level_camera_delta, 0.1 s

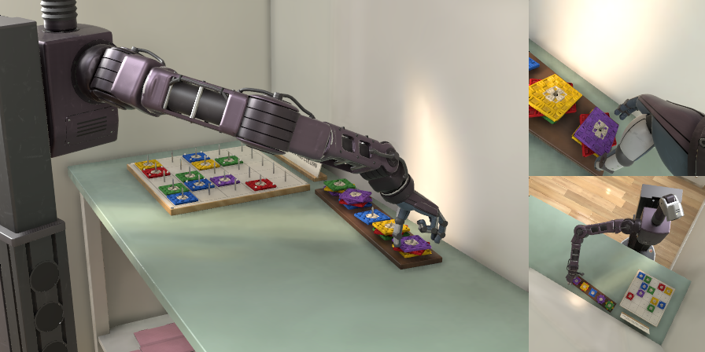R 287 669 1472, 0 100 1, 96 0 29, 69, tips 13 -1 104, 20 80 105, 6 80 105, -8 34 55, -18 33 50. Base. Camera 717, 0 34 94, 100 1 0

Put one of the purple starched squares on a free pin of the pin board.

R500509499499501499501t500500500i500500500m500501500r500500500l500500499 B500500500
